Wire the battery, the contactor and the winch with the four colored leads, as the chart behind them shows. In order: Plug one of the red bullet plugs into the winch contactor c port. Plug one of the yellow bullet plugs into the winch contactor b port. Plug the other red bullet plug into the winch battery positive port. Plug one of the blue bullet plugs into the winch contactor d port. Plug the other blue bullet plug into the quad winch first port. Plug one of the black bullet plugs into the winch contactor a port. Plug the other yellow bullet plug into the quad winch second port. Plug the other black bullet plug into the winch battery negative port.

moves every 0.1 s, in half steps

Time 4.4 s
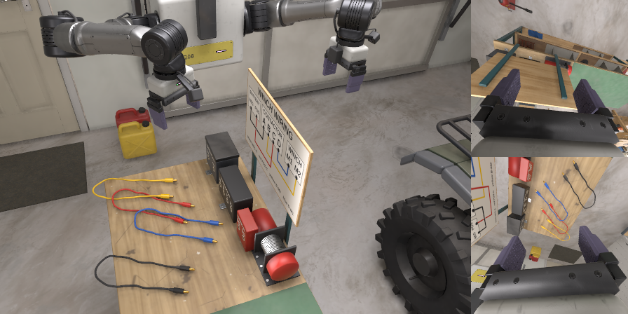C542 R470631433505600500436504424094e396601473 L575632478499600496543497410094e600607552

B499484550
B499487541
B499490532
B499493523
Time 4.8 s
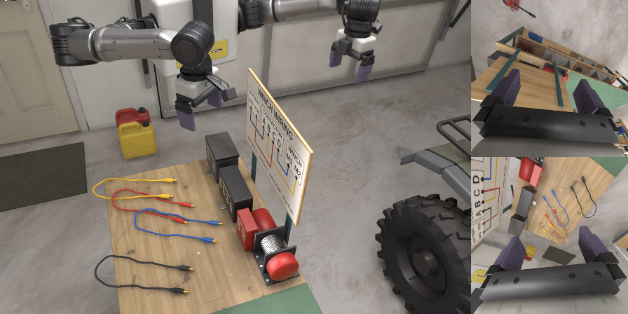C542 R483631433505600501445504417094e406601463 L582632489499600496554497416094e598607568

B499496513
hold
hold
R494524508497498497460 B500500500
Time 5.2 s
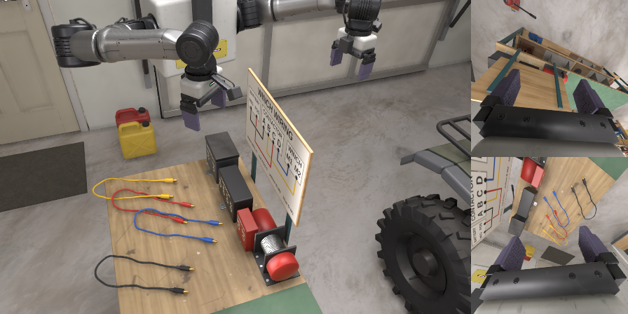C542 R485631434506600501446504416094e407601462 L583632491499600496555497416094e597607570

R484550519496498493460
R477570525497496490460
R474580528494494487500
R473588531493492482460
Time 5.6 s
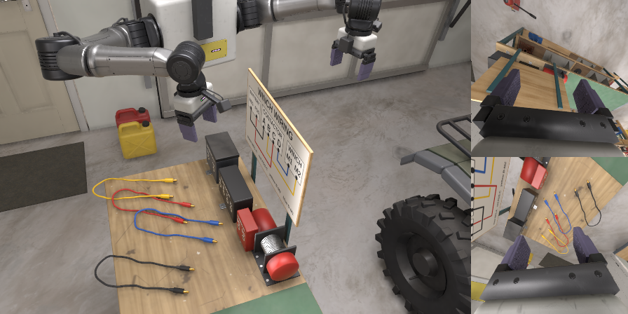C542 R480645438512599497449504414076e396609461 L583632491499600496555497417094e597607570

R472590532492492478460
R472590532490490477460e428548511
R472590532489490478468
R473590533489490475500
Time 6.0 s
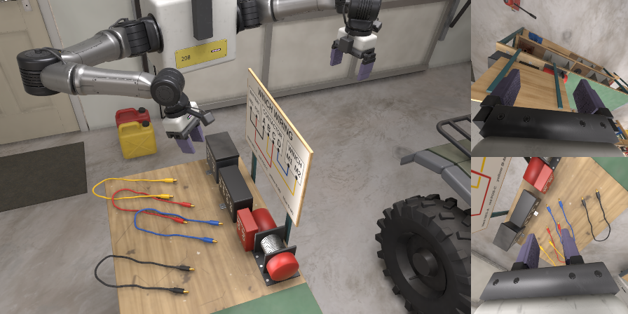C542 R474667446531595491457505410036e380620463 L583632491499600496555497417094e597607570

R473590533489490475500
R472588532489490475500
R472590532488490474500
R472590532489490475500
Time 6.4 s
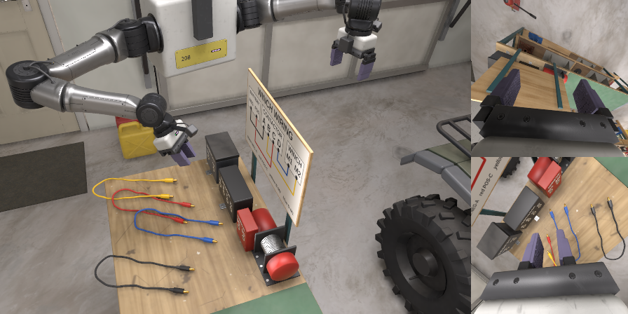C542 R468687453550586486465505406026e366632468 L583632491499600496555497417094e597607570

R473588533489490475500e454540532
R473588533488490476500
R472588532489490478500
R472590532492492481500
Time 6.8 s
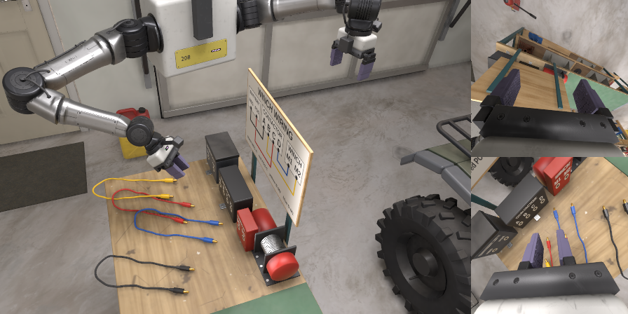C542 R462707460565574484473502404026e357642475 L583632491499600496555497417094e597607570

R473588531492492481500
R475586529491492484500
R477586525494494490500
R486574517498498494500
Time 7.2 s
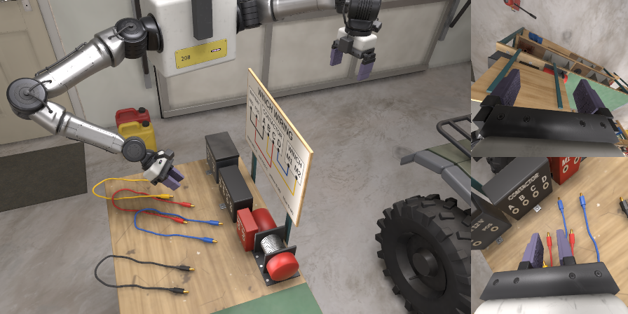C542 R457725466573566484478500402026e353652480 L583632491499600496555497417094e597607570

R492556509
R497530503499500498500
hold
hold
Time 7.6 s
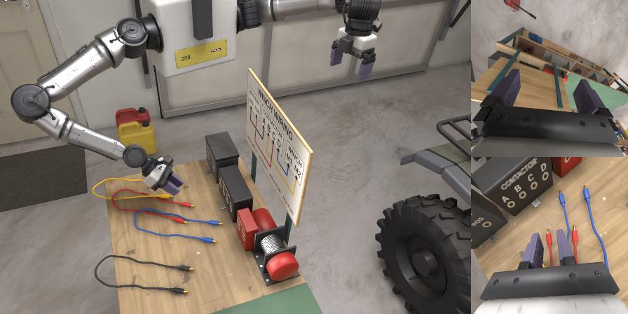C542 R456731467574565483478500402026e353657481 L583632491499600496555497417094e597607570

R500500500
R500504500
R501526504
R505550512
R506570516501502502500
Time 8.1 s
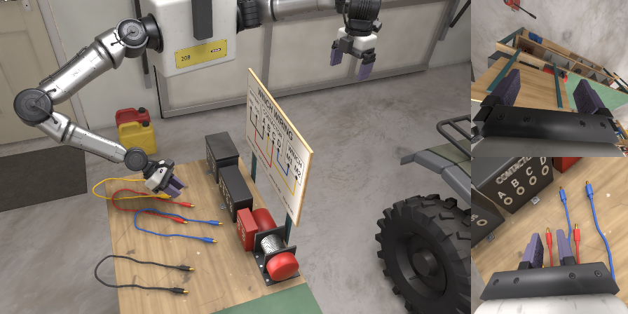C542 R457737468574566483478500402026e354663482 L583632491499600496555497417094e597607570

R505576515
R501568507
R498550504
R500526500
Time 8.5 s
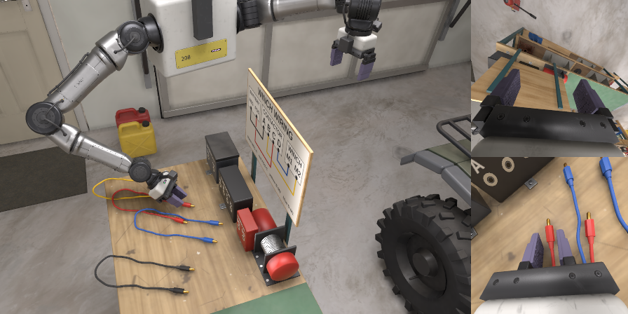C542 R457751470573566483477500403026e356676487 L583632491499600496555497417094e597607570

R500508500
hold
hold
R500500500500500500474
hold
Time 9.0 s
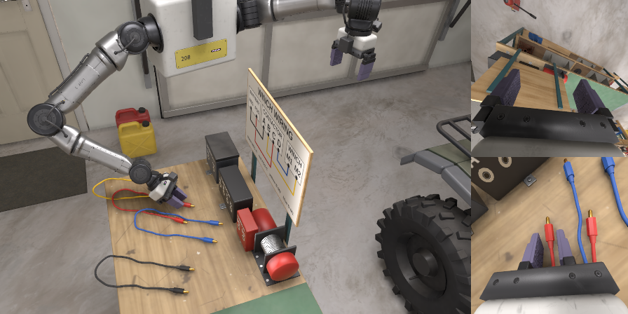C542 R457752470573566483477500403026e356677488 L583632491499600496555497417094e597607570

hold
hold
hold
hold
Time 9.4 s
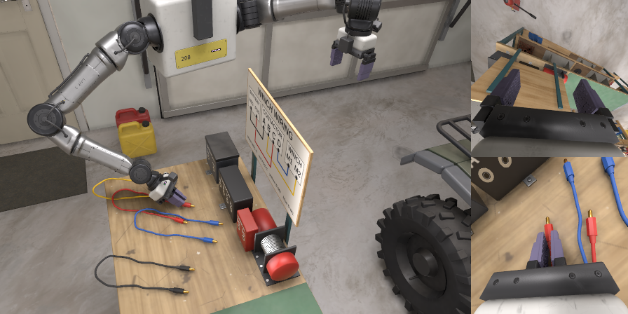C542 R457752470573566483477500403009e356677488 L583632491499600496555497417094e597607570

hold
hold
R500498500
R506476498500498500500e494492500
R512454495500492500500e495478491
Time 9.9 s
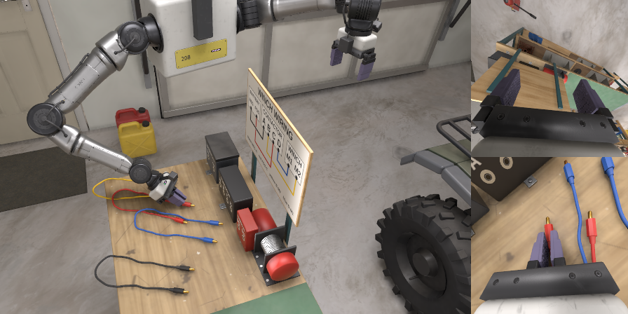C542 R458750470573566483478500403008e355676488 L583632491499600496555497417094e597607570

R525452492500482500500e512466468
R538462489500472500500e532460449
R539476487500472500500e541460444
R535486489500474500500e548458443
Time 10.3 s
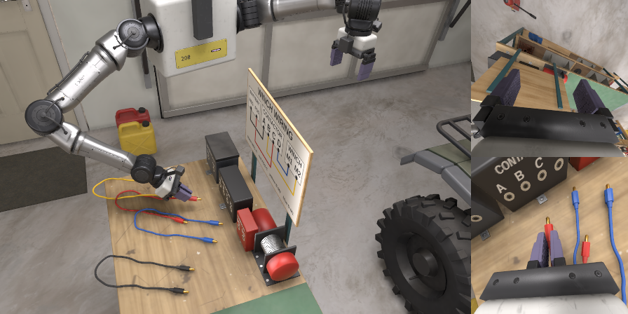C542 R464742468575566496494500400008e361668479 L583632491499600496555497417094e597607570

R529492491500476500500e554454443
R524498485498480501500e543472461
R525500486500480500500e527504485
R525500495502480499500e516518497
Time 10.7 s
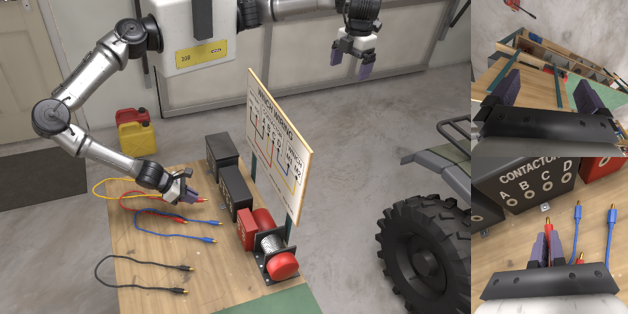C542 R470741465574566508511500401008e370663471 L583632491499600496555497417094e597607570

R529500491500478500500e523524496
R541500483500472500500e538532492
R551500483500472500500
R552502484500482500500
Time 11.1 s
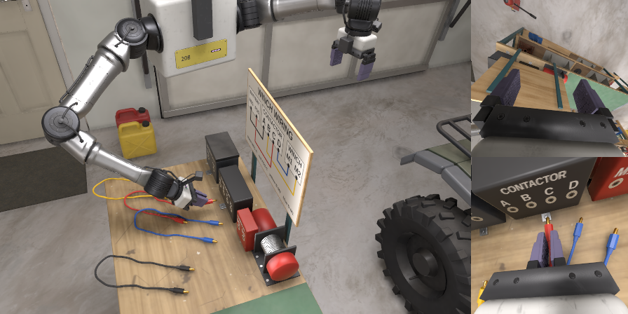C542 R479741463572566523530500405008e377669469 L583632491499600496555497417094e597607570

R541504489
R519502494499498498500
R504500499
hold
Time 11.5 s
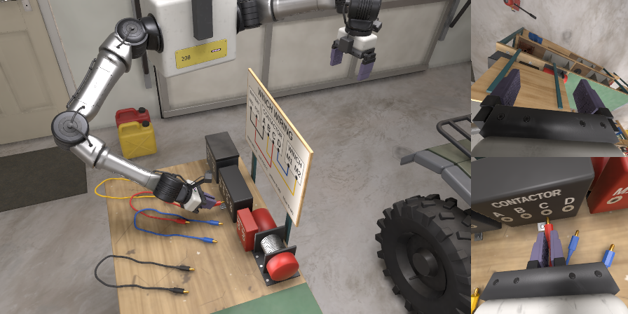C542 R484742461571566525533500406008e382671468 L583632491499600496555497417094e597607570

hold
R510500502
R519500507502500499500
R525498508
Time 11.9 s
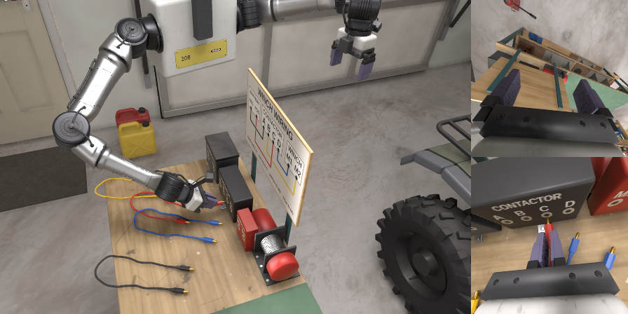C542 R486742462571565525533500406008e383672467 L583632491499600496555497417094e597607570

R526498509
R526496509
R530494511502500496500
R529494509
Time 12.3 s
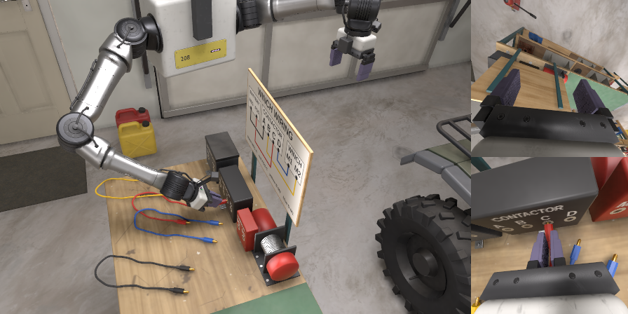C542 R489741463571566525533501405008e386672466 L582632491499600496555497416094e597607570

R529496509
R526500509500500494500
R519500507
R508502503
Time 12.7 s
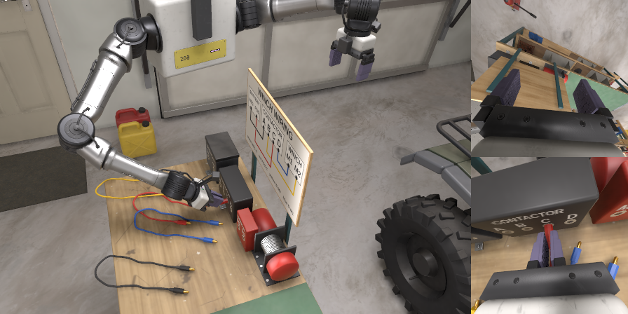C542 R490741463571565525533500405008e387673466 L582632491499600496555497416094e597607570

R496502498500500497500
R493502498500500500500
hold
hold
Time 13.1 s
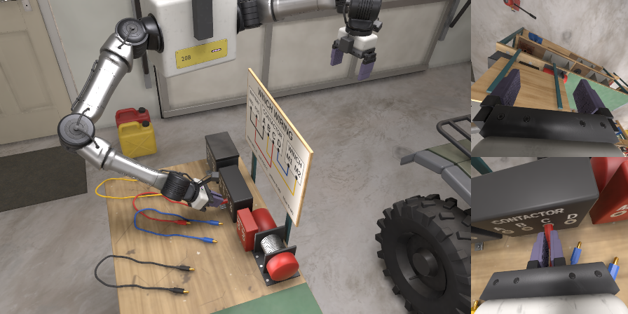C542 R490741463572565525533500406008e386673467 L583632491499600496555497417094e597607571

R496500498498500501518
hold
hold
hold
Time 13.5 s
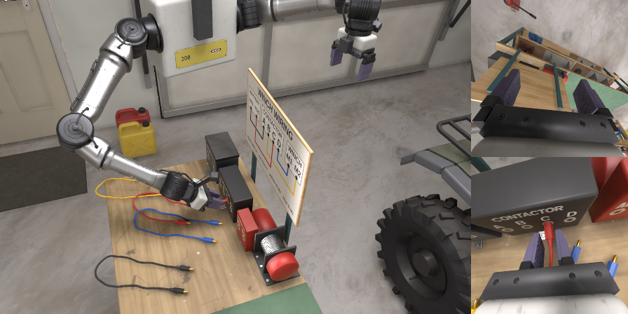C542 R489741463572565525533500405026e386673467 L583632491499600496555497417094e597607570

hold
hold
R497498500
R486480499
